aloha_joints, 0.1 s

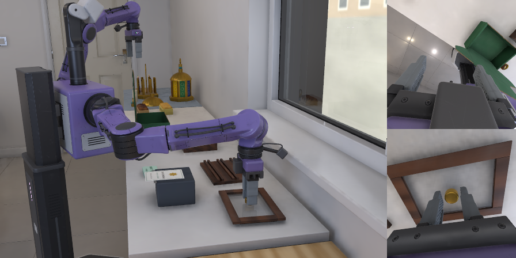R joints 105 107 84 77 43 120 -45, 288 -725 33, 0 0 -100, -43 -90 0, 35. L joints 169 -14 -32 78 60 -123 16, 441 333 370, 0 0 -100, 0 -100 0, 94. Torso joints 605. Base. Camera -405 -1520 509, 52 81 -25, 84 -54 -2
[2.956, -0.243, -0.555, 1.365, 1.056, -2.154, 0.273, 1.00, 1.831, 1.871, 1.470, 1.348, 0.748, 2.093, -0.790, 0.37, 0.605, 0.000, 0.000, 0.000]

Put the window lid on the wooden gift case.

[2.956, -0.243, -0.555, 1.366, 1.056, -2.154, 0.273, 1.00, 1.836, 1.874, 1.458, 1.350, 0.756, 2.080, -0.782, 0.37, 0.605, 0.000, 0.000, 0.000]
